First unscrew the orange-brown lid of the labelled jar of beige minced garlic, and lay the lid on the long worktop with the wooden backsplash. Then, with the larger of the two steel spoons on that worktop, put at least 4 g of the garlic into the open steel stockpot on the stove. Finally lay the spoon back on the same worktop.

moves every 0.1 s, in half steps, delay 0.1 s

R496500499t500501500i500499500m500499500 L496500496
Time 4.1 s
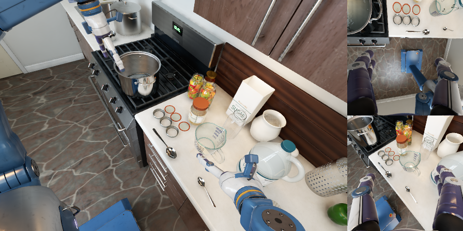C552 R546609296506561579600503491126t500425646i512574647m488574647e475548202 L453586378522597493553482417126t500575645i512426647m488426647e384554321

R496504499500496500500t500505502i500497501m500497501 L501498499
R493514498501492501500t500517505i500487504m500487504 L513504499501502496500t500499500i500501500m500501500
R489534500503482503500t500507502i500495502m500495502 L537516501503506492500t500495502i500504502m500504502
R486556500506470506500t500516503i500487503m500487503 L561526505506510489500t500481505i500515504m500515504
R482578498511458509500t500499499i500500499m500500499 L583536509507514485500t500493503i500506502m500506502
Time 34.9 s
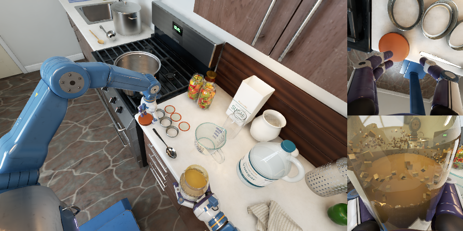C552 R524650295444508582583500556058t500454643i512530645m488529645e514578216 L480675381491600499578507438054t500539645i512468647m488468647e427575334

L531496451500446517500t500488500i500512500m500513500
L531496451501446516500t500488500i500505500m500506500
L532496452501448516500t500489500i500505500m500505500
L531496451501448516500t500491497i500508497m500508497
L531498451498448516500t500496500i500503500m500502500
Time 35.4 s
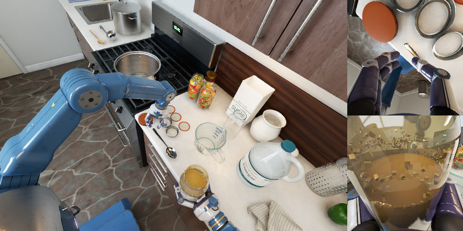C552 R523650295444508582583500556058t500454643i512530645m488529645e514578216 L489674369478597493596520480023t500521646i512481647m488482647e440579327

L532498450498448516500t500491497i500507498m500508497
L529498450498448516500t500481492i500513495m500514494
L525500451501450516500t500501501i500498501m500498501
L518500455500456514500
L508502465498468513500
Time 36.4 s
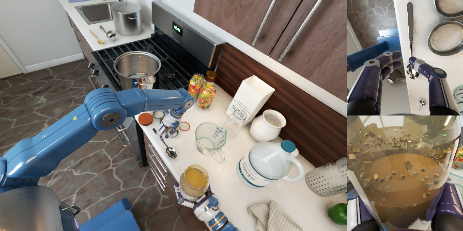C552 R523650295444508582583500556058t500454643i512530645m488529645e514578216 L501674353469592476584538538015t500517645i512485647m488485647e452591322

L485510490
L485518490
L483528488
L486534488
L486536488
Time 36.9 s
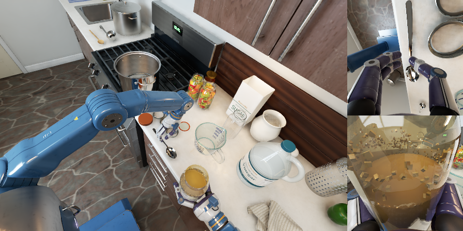C552 R523650295444508582583500556058t500454643i512530645m488529645e514578216 L501678353469592476584538537015t500517645i512485647m488484647e452592322

L486532488
L485528490
L486524491
L486516491
L486510491
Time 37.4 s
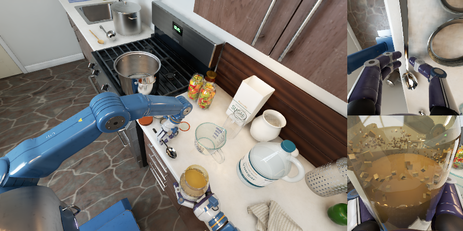C552 R523650295444508582583500556058t500454643i512530645m488529645e514578216 L501685353469592476584538537015t500517645i512485647m488484647e453596323

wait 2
L485506490
L485508490t500496501i500505500m500505500
hold
Lt500496501i500505500m500506500
Lt500496501i500501500m500506500
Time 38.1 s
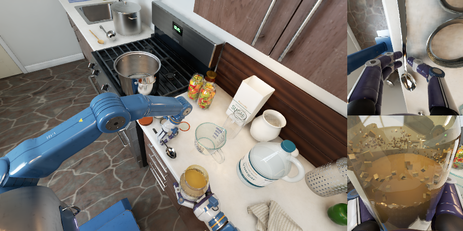C552 R523650295444508582583500556058t500454643i512530645m488529645e514578216 L501686353469592476585538538008t500512645i512487647m488487647e454596323

Lt500501500m500506500
Lt500498499i500504499m500503499
Lt500493497i500508497m500506497
Lt500488495i500511496m500509495
Lt500488494m500510495
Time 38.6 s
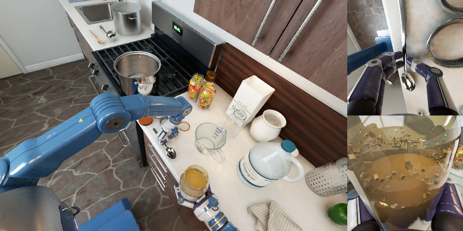C552 R523650295444508582583500556058t500454643i512530645m488529645e514578216 L501686353469592476585538538003t500510645i512489647m488491647e454596323

Lt500488494i500511496m500511495
hold
Lt500490496
hold
hold
L486498491
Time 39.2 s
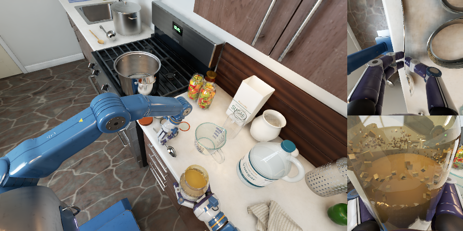C552 R523650295444508582583500556058t500454643i512530645m488529645e514578216 L501686353469592476584538538000t500506644i512491646m488492646e454596323

L486492491
L486476491
L485458490
L485440493499502501500
L482436498500504500500
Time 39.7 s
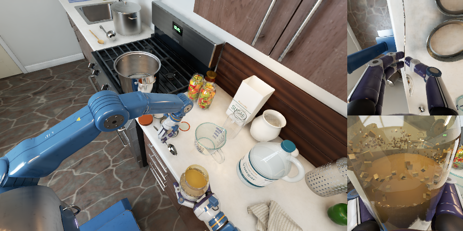C552 R524650295444508582583500556058t500454643i512530645m488529645e514578216 L502679353469592476585538538000t500507644i512491646m488492646e453594323

L477450522509514497500
L472474546516526493500
L475490572521540490500
L476498587528548489500
L478498596531556489500
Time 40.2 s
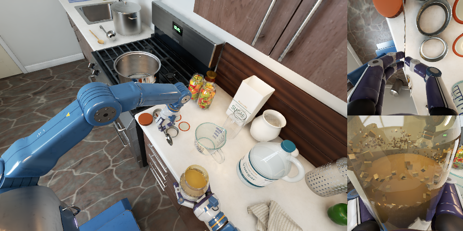C552 R523650295444508582583500556058t500454643i512530645m488529645e514578216 L499670366472596494593528522000t500507644i512491646m488492646e448586323

L483494592531558489500
L487488585530560493500
L490486579530560496500
L494482572528560501500
L497480566527562502500
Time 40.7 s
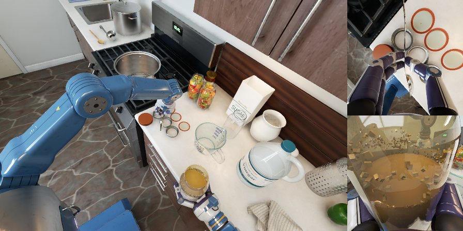C552 R523650295444508582583500556058t500454643i512530645m488529645e514578216 L497669389485595529595522479000t500507644i512491646m488492646e443581325

L502476559527562502500
L503476550525560503500
L508474540525562506500
L511476534524562508500
R497496497 L514476526523560506500
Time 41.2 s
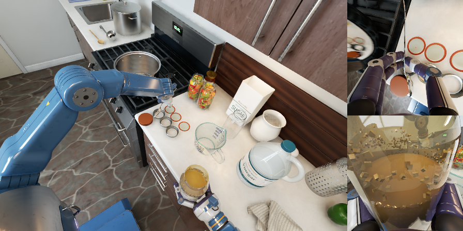C552 R523650295444508582583500556058t500454643i512530645m488529645e514578216 L501663404504586552570534438000t500507644i512491646m488492646e437576326

L514478517523558506500
L514478509522558509500
L513480502520554509500
L509484497515542507500
L504488496511528503500
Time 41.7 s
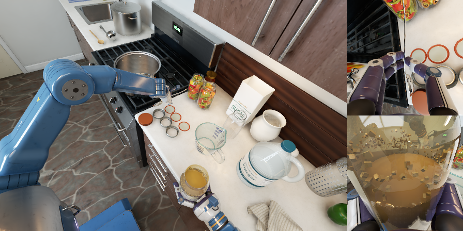C552 R524650295444508582583500556058t500454643i512530645m488529645e514578216 L507658408527577558530551419000t500507644i512491646m488492646e431572328

hold
L494498494503504500500
hold
L492498494500500500500
L490498496
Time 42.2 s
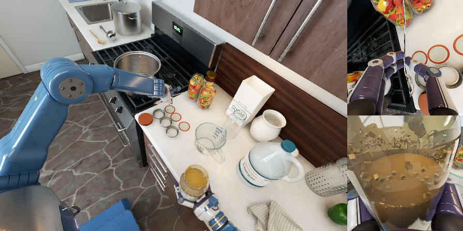C552 R524650295444508582583500556058t500454643i512530645m488529645e514578216 L508658408531575558522554419000t500507644i512491646m488492646e430571328

hold
hold
L499494496503504497500
L514486495509514492500
L536476488513528485500
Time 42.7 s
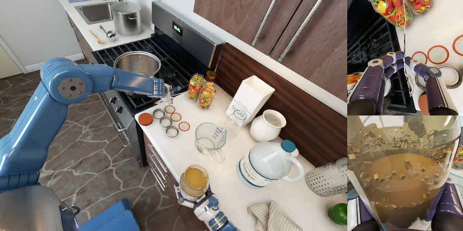C552 R524650295444508582583500556058t500454643i512530645m488529645e514578216 L509657408533574558521554419000t500507644i512491646m488492646e430571328

L553470474516542479500
L562466452516554473500
L563464433516560471500
L558462422515560472500
L541472419512554475500
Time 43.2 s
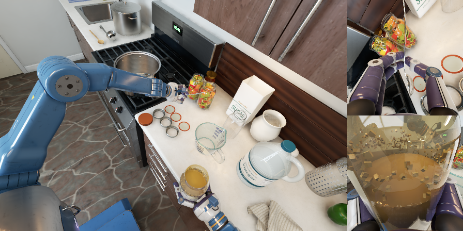C552 R524650295444508582583500556058t500454643i512530645m488529645e514578216 L528647400569557545499562422000t500507644i512491646m488492646e428570329

L524482427505542482500
L508490453502524487500
L498496474500510494500
hold
hold
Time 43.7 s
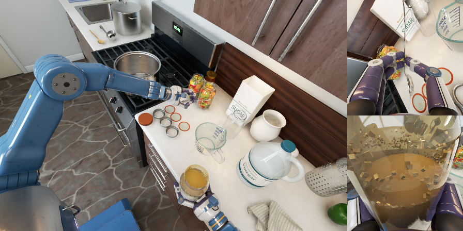C552 R524650295444508582583500556058t500454643i512530645m488529645e514578216 L534643389583548528487566426000t500507644i512491646m488492646e426570329

hold
R497496497500500497500 L493500484504508499500
R500496500502498493500 L493498473509516497500
R503498503503496489500 L492498455517530497500t500492497i500509496
R506498506505496485500 L491496436521540496500
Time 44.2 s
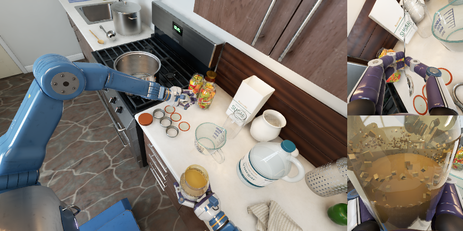C552 R524650296443508582582497557058t500454643i512530645m488529645e514578216 L534643386586546523482569430000t500507644i512491646m488492646e426569329

R510498510506494480500 L489496419526552495500
R511498512508494476500 L485494406528558492500
R512500513509492472500 L476494401528562489500
R514500514509492472500 L469494396527564488500
R514500514509492472500 L460494392526564486500
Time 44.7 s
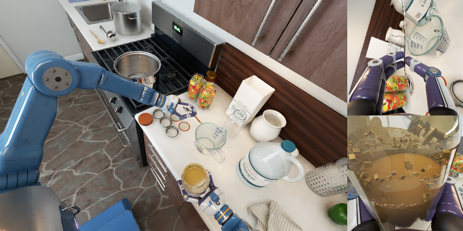C552 R528651299440514579576477561058t500454643i512530645m488529645e514580219 L532642364592538490461584463000t500507645i512491646m488493646e422568330

R514498514510494473500t500537493i500472492m500472492 L453492387523564483500
R512498513510494473500t500540491i500470491m500470491 L443488389520564481500
R512498513509492472500 L433488390517564478500
R512498513509492472500 L424486393513564476500
R510498516510494473500 L420484400510562476500
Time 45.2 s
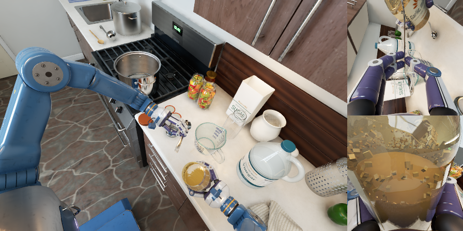C552 R532652303439521576563455563057t500455643i512530644m488529645e515583223 L518640335580530449466594501000t500507645i512491646m488493646e417566331

R505496520510494473500 L413480404508560473500
R500494525508494473500 L407478409503560472500
R492490535508496473500 L401474418501558472500
R485486542508498476500 L397472425498554472500
R479482545507500479500 L401472435495550472500
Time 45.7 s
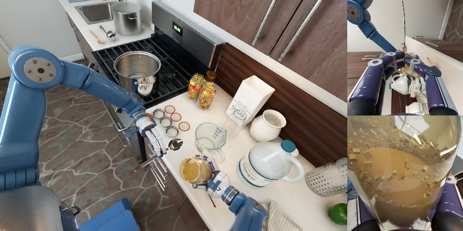C552 R533652311440528575547437562057t500455643i512530644m488529645e512584228 L496635311551517416494599516000t500507645i512491646m488493646e412565332

R478482543507502479500 L409474446492544474500
R480482536506502480500 L434480463493532481500
R482484531506500483500 L455486477496522487500
R487484524505500485500 L475492488
R490486518504500487500
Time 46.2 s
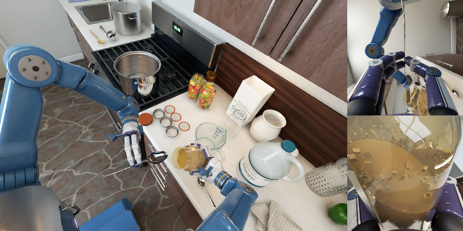C552 R530649322445533577536427557057t500455643i512530644m488529645e505581234 L478630301526506404515598510000t500507645i512491646m488493646e410564332

R490486513503500489500
R490488510503500492500
R491490506
R491492503500500497500
hold
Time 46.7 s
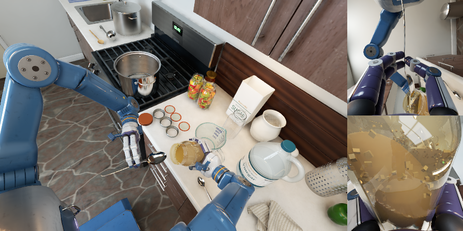C552 R529648326448535578531423555057t500455643i512530644m488529645e502580237 L478630301525506403515598510000t500507645i512491646m488493646e410564332

R494494497
hold
hold
hold
hold
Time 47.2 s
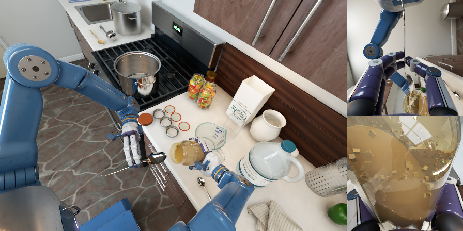C552 R529648326448535578531423555057t500455643i512530644m488529645e502580237 L478630301525506403515598510000t500507645i512491646m488493646e410564332

hold
hold
L504496501499498501500
L515496505499498504500
L527498510499498504500
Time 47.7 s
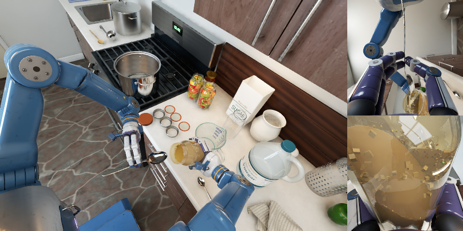C552 R529648326448535578531423555057t500455643i512530644m488529645e502580237 L479630301526505404514599509000t500507645i512491646m488493646e411564332

L535498513497498506500
L538498513497496508500
L537496512497496508500
L532496510496498510500
L527496510494498514500
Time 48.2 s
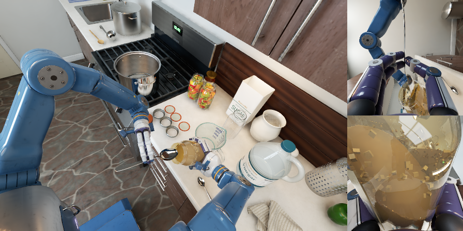C552 R529648326448535578531423555057t500455643i512530644m488529645e502580237 L489630305527505404508599507000t500507645i512491646m488493646e420566329

L525496509494498517500
L524496508494498517500
L520498506494498514500
L517500506494498514500
L513502504494500514500
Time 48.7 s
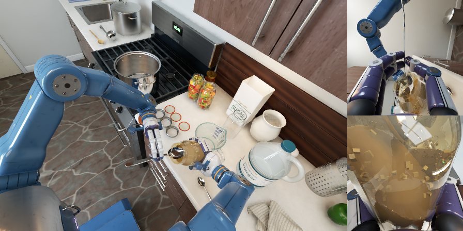C552 R529648326448535578531423555057t500455643i512530644m488529645e502580237 L496630307527504404494600502000t500507645i512491646m488493646e427569328

L511504503494500514500
L511506503497498511500
L508506503498498507500
L508508503499498504500
L507510502
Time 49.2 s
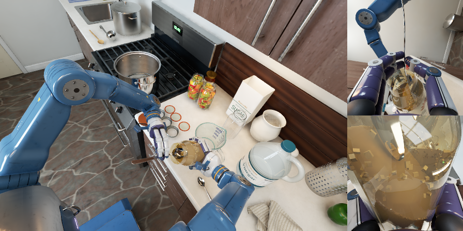C552 R529648326448535578531423555057t500455643i512530644m488529645e502580237 L500631309527503404484599499000t500507645i512491646m488493646e431572328

L507510502
L507510502
L507508502503500494500
L507508502504500490500
L506506500506500486500
